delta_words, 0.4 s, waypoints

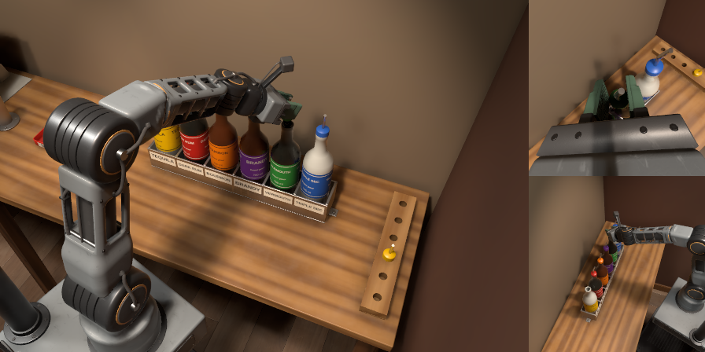R 60 701 816, 71 55 43, 52 0 -85, 28. Camera 1844, 0 76 66, 100 -1 0

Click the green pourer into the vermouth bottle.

R right 2 down 20 away 1 tipaway 0 close 12
